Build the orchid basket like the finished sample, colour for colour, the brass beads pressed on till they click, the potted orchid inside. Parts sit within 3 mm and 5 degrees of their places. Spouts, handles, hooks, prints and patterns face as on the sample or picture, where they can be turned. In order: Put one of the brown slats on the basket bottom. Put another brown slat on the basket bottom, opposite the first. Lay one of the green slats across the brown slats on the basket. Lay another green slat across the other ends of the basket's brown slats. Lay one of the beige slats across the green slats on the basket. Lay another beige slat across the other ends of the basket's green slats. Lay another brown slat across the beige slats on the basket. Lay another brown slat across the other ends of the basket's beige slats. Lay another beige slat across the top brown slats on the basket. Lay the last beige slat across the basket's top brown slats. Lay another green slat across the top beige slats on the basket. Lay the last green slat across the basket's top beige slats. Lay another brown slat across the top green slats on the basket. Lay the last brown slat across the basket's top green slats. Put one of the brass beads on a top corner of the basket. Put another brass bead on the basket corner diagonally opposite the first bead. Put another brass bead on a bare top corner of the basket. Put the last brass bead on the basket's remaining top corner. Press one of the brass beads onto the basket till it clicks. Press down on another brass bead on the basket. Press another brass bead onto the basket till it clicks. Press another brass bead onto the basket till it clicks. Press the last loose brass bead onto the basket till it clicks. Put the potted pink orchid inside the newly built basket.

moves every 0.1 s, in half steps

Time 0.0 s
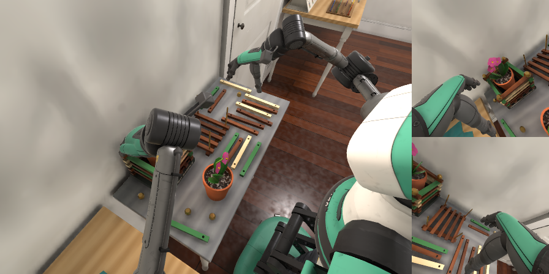C552 R531614396500600499420501560096t515488623i521606624m504606625r487607622l472604602e622606404 L469606317500600501580500440096t515512623i521394624m504394625r487393622l472396602e484598227

hold
B501496500
B502485500
B503470500
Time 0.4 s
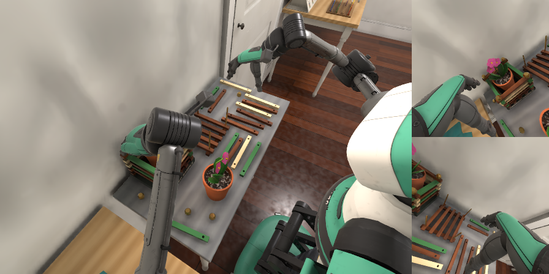C552 R532613398501600500420501560096t515488623i521606624m504606625r487607622l472604602e624606406 L470606319500600501580500440096t515512623i521394624m504394625r487393622l472396602e485598229

B505456500
B507446499
R506502508 L506498508 B507440499
B507440500
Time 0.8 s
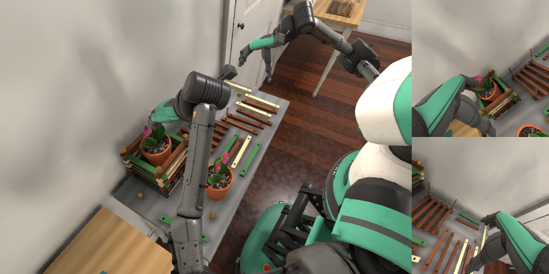C552 R545614420500600499420501560096t515488623i521606624m504606625r487607622l472604602e635606424 L483606341500600500580500440096t515512623i521394624m504394625r487393622l472396602e496598247

B507444500
B506453500
B504465500
B502479500
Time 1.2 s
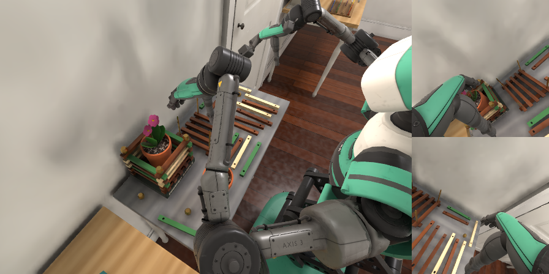C552 R554614435500600499420501560096t515488623i521606624m504606625r487607622l472604602e645606442 L492606357500600500580500440096t515512623i521394624m504394625r487393622l472396602e506598265

hold
hold
hold
hold
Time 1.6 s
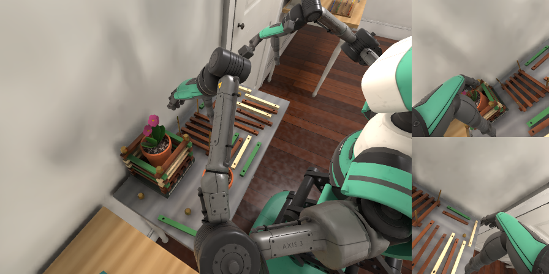C552 R554613435500600499420501560096t515488623i521606624m504606625r487607622l472604602e646606444 L492606357500600501580500440096t515512623i521394624m504394625r487393622l472396602e507598267

hold
hold
hold
hold
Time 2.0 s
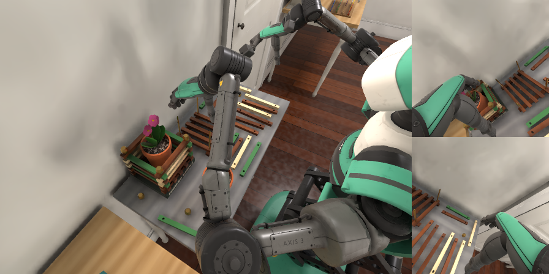C552 R555614436500600499420501560096t515488623i521606624m504606625r487607622l472604602e646606444 L492606357500600500580500440096t515512623i521394624m504394625r487393622l472396602e507598267

hold
R499500498498500501500
R495504493494500502500
R486510487487500506500
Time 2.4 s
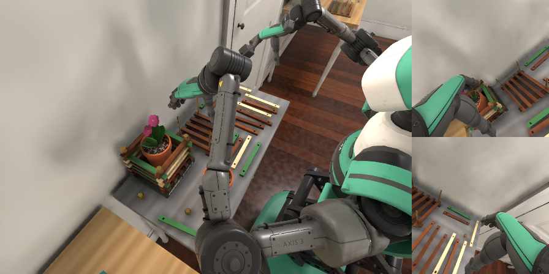C552 R554614434499600496420502560096t515488623i521606624m504606625r487607622l472604602e646606444 L492606357500600500580500440096t515512623i521394624m504394625r487393622l472396602e507598267

R476516475480500509500
R470520465472500512500
R464522457463500516500
R458522448453502518500
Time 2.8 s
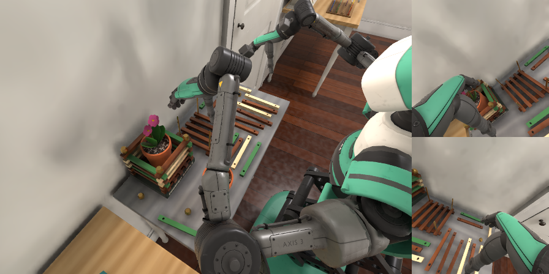C552 R546618426491596474420508559096t515488623i521606624m504606625r487607622l472604602e644610443 L492606357500600501580500440096t515512623i521394624m504394625r487393622l472396602e507598267

R453520440445504519500
R449518432434508519500
R449510431424512520500
R449500431414516517500
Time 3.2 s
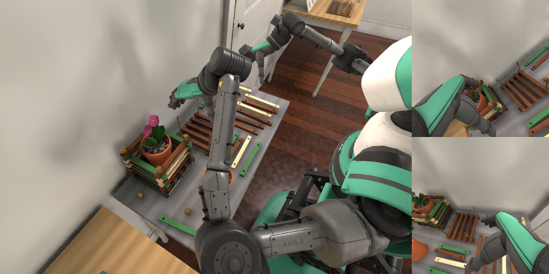C552 R536620410477570432421528555096t515488623i521606624m504606625r487607622l472604602e642618442 L492606357500600501580500440096t515512623i521394624m504394625r487393622l472396602e507598267

R448490440402522516500
R450480454393526513500
R453472472381530507500e507558480
R469466483382524498500e511540485
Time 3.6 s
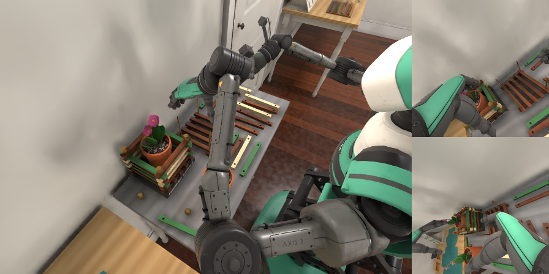C552 R525613400458501409429562533096t515488623i521606624m504606625r487607622l472604602e641630439 L492606357500600501580500440096t515512623i521394624m504394625r487393622l472396602e507598267

R490462481398512491500e515516494
R505460476418500487500e517494504
R512460477425496482500e518480507
R512462488425496478500e521476508
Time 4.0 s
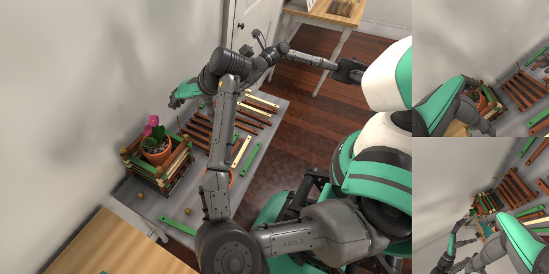C552 R525603397454454425438578490096t515488623i521606624m504606625r487607622l472604602e645630439 L492606357500600501580500440096t515512623i521394624m504394625r487393622l472396602e507598267

R509466501424498474500e521476508
R503474512420502471500e520478507
R495478528416508466500e522478506
R484474555411516464500e518474507
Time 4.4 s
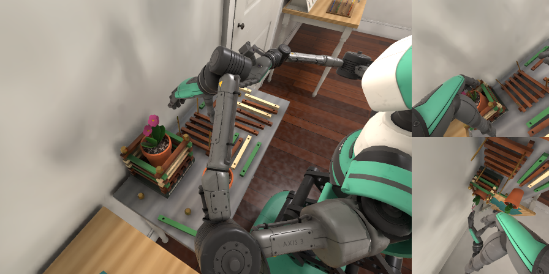C552 R525597401440433456454574451096t515488623i521606624m504606625r487607622l472604602e649625440 L492606357500600501580500440096t515512623i521394624m504394625r487393622l472396602e507598267

R469468590404530463500e512468508
R461472617397542462500e508460509
R468490629393548459500
R483522627392548455500
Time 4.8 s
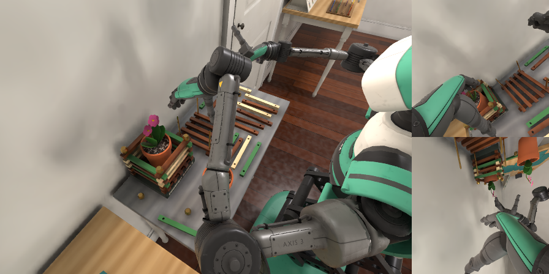C552 R516594429417453531451533419096t515488623i521606624m504606625r487607622l472604602e651618442 L492606357500600500580500440096t515512623i521394624m504394625r487393622l472396602e507598267

R500544617394548456500
R518564603396550455500
R534578585398552454500
R546584561399552456500e505468502
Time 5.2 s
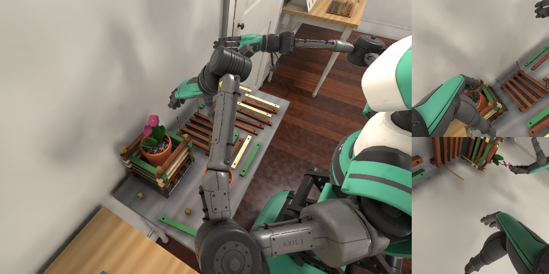C552 R521611451432521571427496431096t515488623i521606624m504606625r487607622l472604602e653611443 L492606357500600501580500440096t515512623i521394624m504394625r487393622l472396602e507598267

R545576535400554464500e494472502
R532554513407554477500e482482503
R515536494418550485500e467490503
R507524486428548489500e462492503
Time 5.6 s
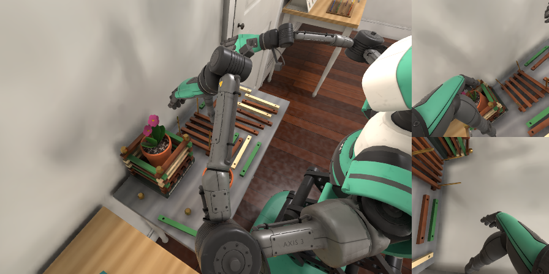C552 R528625453466574558406479472096t515488623i521606624m504606625r487607622l472604602e650607443 L492606357500600501580500440096t515512623i521394624m504394625r487393622l472396602e507598267

R506514482436548493500e464492502
R507510480443546494500e466494502
R507508480449544493500e468494501
R507506480456542493500e470494500
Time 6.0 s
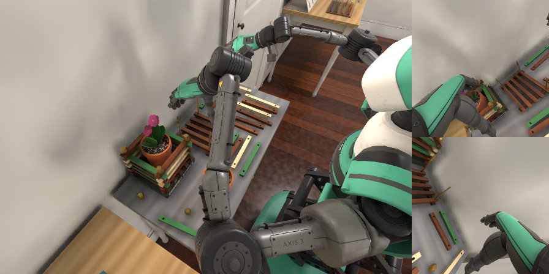C552 R530628448484593535402480508096t515488623i521606624m504606625r487607622l472604602e643605444 L492606357500600500580500440096t515512623i521394624m504394625r487393622l472396602e507598267

R507502480461540495500e471492499
R508500479465536495500
R507500482472532495500
R506500484476528495500
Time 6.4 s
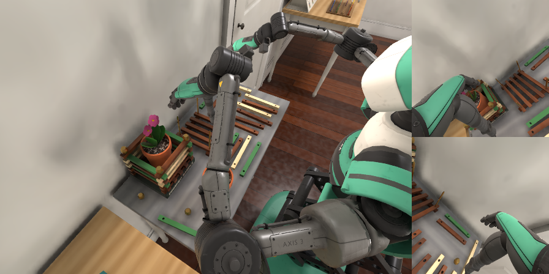C552 R532628443496599511409492541096t515488623i521606624m504606625r487607622l472604602e638604443 L492606357500600500580500440096t515512623i521394624m504394625r487393622l472396602e507598267

R505498487481524495500
R506498489485520496500
R505498491490514498500
R502498495493510499500
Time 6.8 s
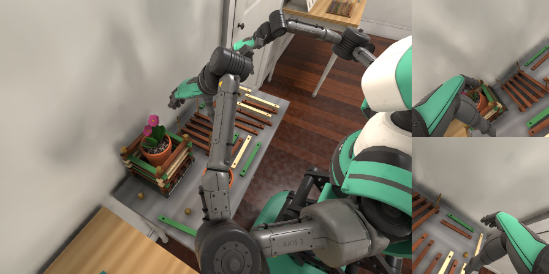C552 R533628440499600501415499553096t515488623i521606624m504606625r487607622l472604602e636604443 L492606357500600501580500440096t515512623i521394624m504394625r487393622l472396602e507598267

hold
hold
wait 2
Li498500500m500512501r500507501l500501500
R502500499 Li496500500m500543488r500533498l502518507
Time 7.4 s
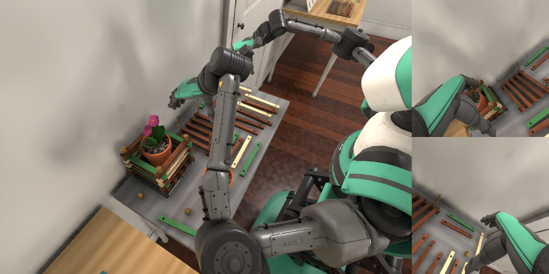C552 R533628440500600500416500554096t515488623i521606624m504606625r487607622l472604602e635604443 L492606357500600501580500440096t515512623i521394624m504396626r488394622l472396602e507598267

Li495500500m501559464r502561474l505549500
Lm502545454r502555453l507563475
Li498500500m502520465r504532452l506545452
Lr502506471l504517461
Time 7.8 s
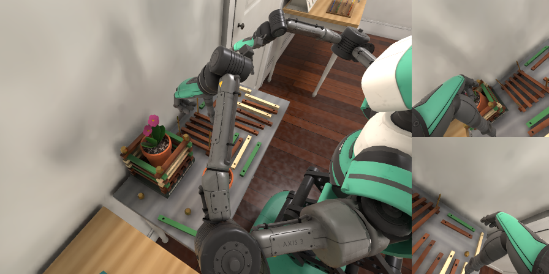C552 R533628440500600500416500554096t515488623i521606624m504606625r487607622l472604602e635604443 L492606357500600501580500440072t515512623i516396624m506455582r490459580l478462581e507598267

Lm501502493r500501491l500499481
Lm500501495r500500498l500498495
Rm500499500 Lr500500496l500499496
Ri498500500m500488501r500494501l500499501 Lr500500496
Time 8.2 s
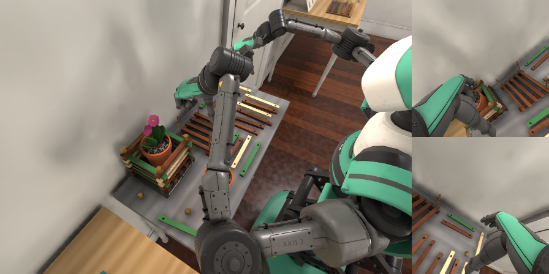C552 R533628440500600500416500554096t515488623i521606624m504606625r487607622l472604602e635604443 L492606357500600501580500440072t515512623i516395624m506457575r490460570l478461562e507598267

Ri496500500m500457488r500467498l502482507 Lr500500498
Ri495500500m501442464r502438474l505451500 Lr500500499
Rm502455454r502444453l507437474
Ri498500500m502479465r503468452l505456454
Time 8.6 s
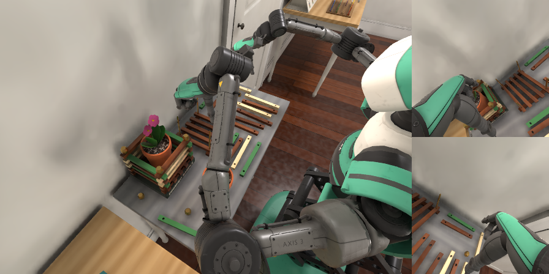C552 R533628440500600500416500554073t515488623i516605624m505548593r489547598l476555602e635604443 L492606357500600501580500440072t515512623i516395624m506457574r490460566l478461560e507598267

Rm501495485r502493472l503483458
Rm501498493r500499490l500499480
Rm500500495r500500494l501500495
R497502499t500505501i500495501r500501496l500501498 L499504494t500495501i500504501
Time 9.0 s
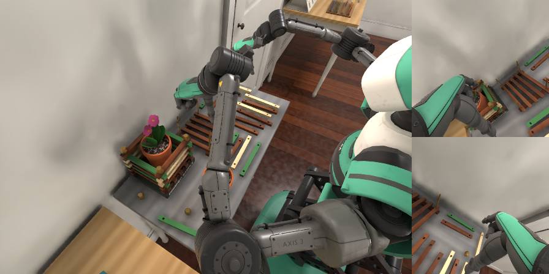C552 R533628440500600500416500554071t515488623i516605624m506543577r490540570l478538562e635604443 L492606357500600501580500440072t515512623i516395624m506457574r490460566l478461560e507598267

R496508500t500510501i500490501 L497516484500502500500t500490501i500510501
R494512501t500512501i500489501 L493530468500508500500t500488501i500511501
R492512501t500513500i500487500 L491542454500518500500t500487500i500513500
R489516500t500513500i500487500 L490548446500526500500t500488500i500513500
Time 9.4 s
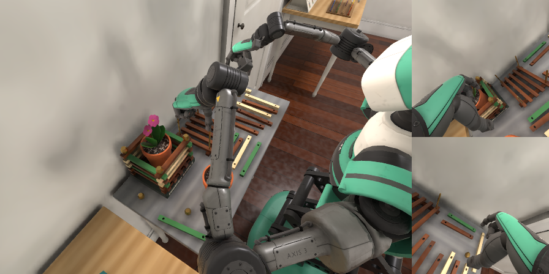C552 R532630440500600500416500554052t515501624i516592625m506544574r490540567l478539560e634604443 L491612352500600500576501435052t515499624i516407625m506457574r490460566l478461560e509601258

R487522501500498500500t500513500i500487500 L489550444500534500500t500487500i500513500
R484528503t500514500i500487500 L489550444500538500500t500486500i500513500
R482532503500498500500t500512500i500488500 L490550446499538498500t500487500i500512500
R480534504500498500500t500510500i500488500e488506498 L488550446499538498500t500490500i500512500
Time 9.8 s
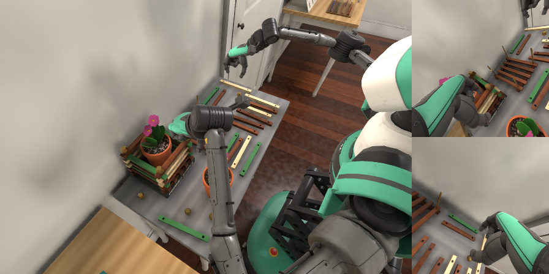C552 R529636441500600500415500553028t515517624i516576625m506544574r490541567l478539560e632607442 L489623340500600500556500417028t515483624i516424625m506457574r490460566l478461560e518604241

R478536505500498500500t500509500i500490500 L488550446502538499500t500491500i500511500
R478536505500498500500t500509500i500496500 L487550445502538499500t500492500i500504500
R478538505500498500500t500503500i499496500 L489550444500538500500t500497500i499504500
R477540503500496500500t500503500 L490550446500540500500t500497500
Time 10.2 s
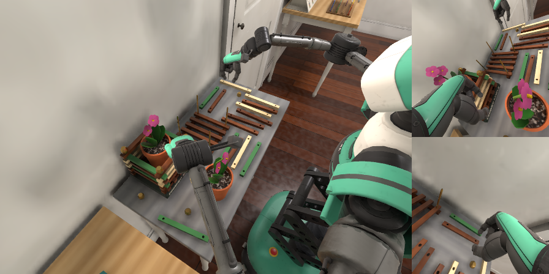C552 R524644442501600499414501551014t515526624i516568625m506544574r490541567l478539560e629609442 L487633328500600500532500405014t515474624i516432625m506457574r490460566l478461560e527603230

R478540505t501508498i501490498m500500499r500500499l501500499 L490550446500540500500t501492498i501510498m500500499r500500499l501500499
R478540505501498502500t500501500i500499500m500500501l501500500 L488550446500540500500t500499500i500501500m500499500r500500499l501500500
R478540505501498502500t500508498i501492498m500500499l501500499 L488550446500540500500t500493498i501507498
R477540503500496500500t499498501i499504501m500500501l500499500 L490550446498540501500t499502501i499496501m500500501r500500501
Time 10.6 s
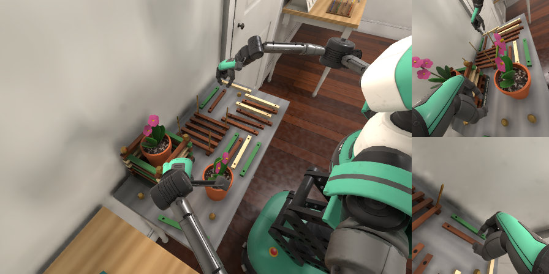C552 R519653443500600500413500550007t516530624i516562625m506543574r490540566l479539559e626612441 L485644317500600501503501400008t516470624i516438625m506456574r490460566l479461559e532601226

R477538503l500499500 L490550446498538501500
R480536504l500500501 L490550446500538500500
R482534503501498502500t500498500 L487550445500540500500
R484532503t500499500e489506494 L487554445500536500500
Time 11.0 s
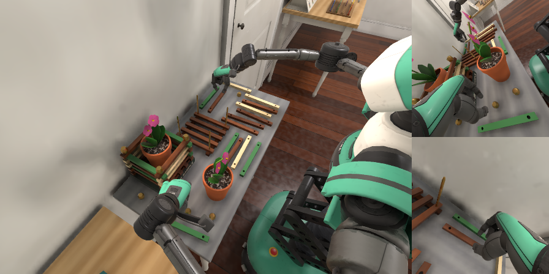C552 R515661443500600499412501548010t515529624i515565625m506544575r490540566l479539560e622616439 L482655306500600501475500403010t515471624i515435625m506457574r490460566l479461559e533602225

R486530502 L490558446500528500500
R490526502 L491554454498518501500
R494522502 L496546469
R496514502 L497530488
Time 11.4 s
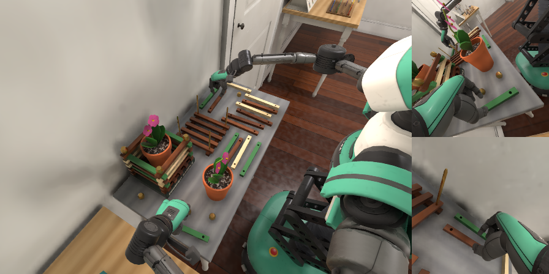C552 R512666443500600500412500548011t515528624i515565625m506544575r490540566l479539560e620617438 L481666296500600500462500408011t515471624i515435625m506457574r490460566l479461560e532602225

R498512501
R500510500 L500502500
hold
hold
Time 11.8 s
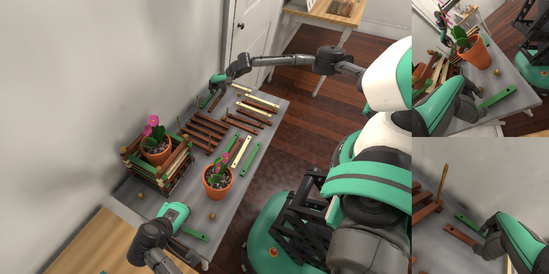C552 R512668444500600500412500548011t515528624i515565625m506544575r490540566l479539560e619618437 L480668296500600500462500408011t515471624i515435625m506457574r490460566l479461560e532602225

hold
R502516499
R504532498499500498500
R504536498 L500498500500502500500
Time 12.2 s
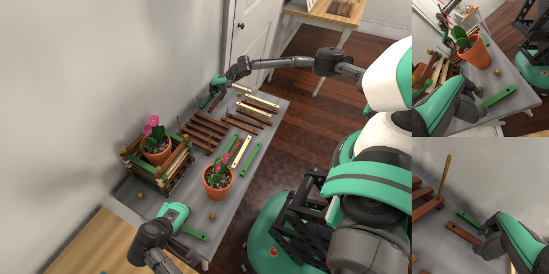C552 R513673443501600499412501548011t515528624i515565625m506544575r490540566l479539560e619619437 L481668296500600500462500408011t515471624i515435625m506457574r490460566l479461560e532602225

R502526499
R500516500
R500506500
hold
hold
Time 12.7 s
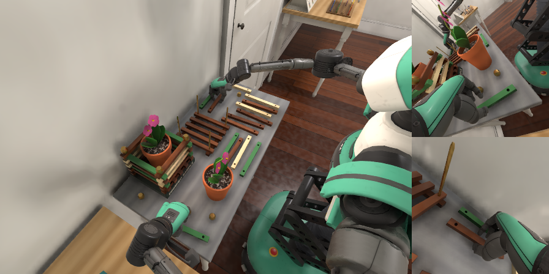C552 R513676443501600499412501548011t515528624i515565625m506544575r490540566l479539560e619621437 L480667296500600500461500408011t515471624i515435625m506457574r490460566l479461560e532602225

Rt500505500i500495500
hold
Rt500505500i500495500
Rt500505500i501494500
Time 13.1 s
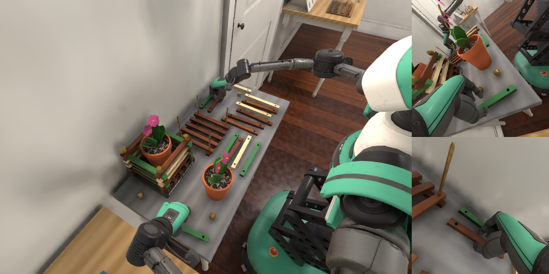C552 R513676443501600499412501548005t515532625i515561626m506544575r490540566l479539560e619621437 L480668296500600500461500408011t515471624i515435625m506457574r490460566l479461560e532602225

Rt501504499i501495499m500500499l500500499
Rt501510497i502489496m500500497r500500498l500500498
Rt502517494i503483493r500500497l501500497
Rt502519493i503483493m500500497r500500497
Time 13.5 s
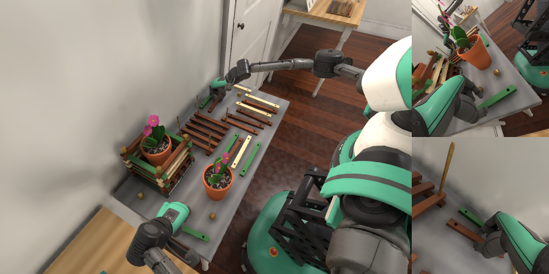C552 R513676443501600499412501548003t515533624i516559625m506544572r490540564l479539558e619621437 L480668296500600500461500408011t515471624i515435625m506457574r490460566l479461560e532602225

Rt502519493i503482493m500500497r500500497l501501497
Rm500500497r500500497
R500492500m500500497r500500497l500500498
R500480500m500500497r500500497l500500498
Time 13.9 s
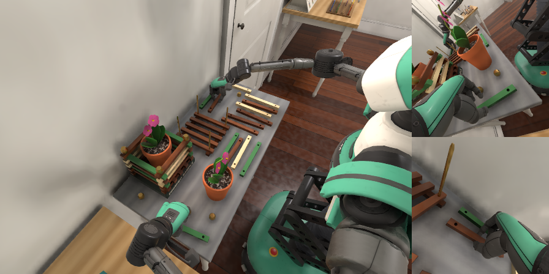C552 R513675443501600499412501548002t515534624i516559625m506544569r490540560l479540555e619621437 L480668296500600500461500408011t515471624i515435625m506457574r490460566l479461560e532602225

R500458500
R499436498m500500497r500501497l500501498
R495416493e496464506 L502500499
R491402489500502500500m500500497l500501498e488456503
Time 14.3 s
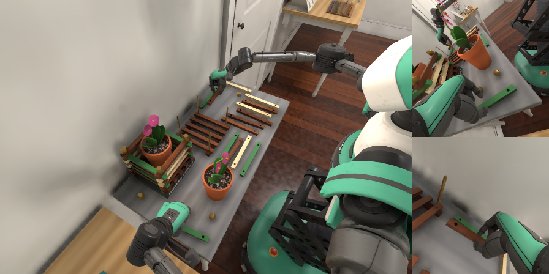C552 R512661443500600499412501548002t515534624i516559625m506544565r490541557l479541553e619616438 L481668296500600500461500408011t515471624i515435625m506457574r490460566l479461560e532602225

R483398477e477456497
R472400464500502500500m500501498r499501499e465460489
R461414449500502500500e451464482
R451428436500504500500e441466473
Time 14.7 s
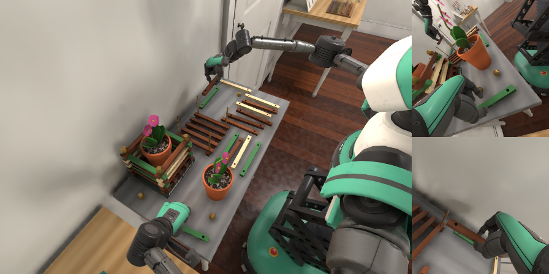C552 R507643436500600500413500549003t515534624i516559625m506545563r490542556l478541552e612607436 L481668296500600500461500408011t515471624i515435625m506457574r490460566l479461560e532602225

R444444426e432470464
R438460420500502500500e430476454
R436478416500502500500e430482447
R433494415501504502500e429488441
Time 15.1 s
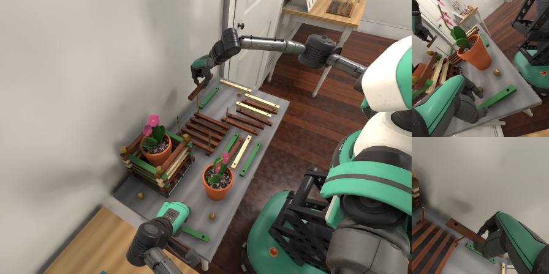C552 R494634419501600499414501551003t515534624i516559625m506545563r490542556l478541552e598602426 L481668296500600500461500408011t515471624i515435625m506457574r490460566l479461560e532602225

R438510420e437496440
R443516429e444498441
R456516443
R470512461
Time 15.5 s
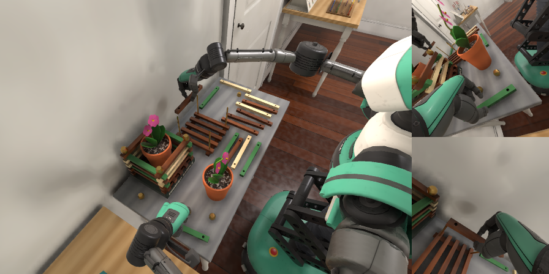C552 R482637403500600500415500552003t515534624i516559625m506545563r490542556l478541552e586601414 L481668296500600500461500408011t515471624i515435625m506457574r490460566l479461560e532602225

R482506477
R491504489
hold
hold
hold
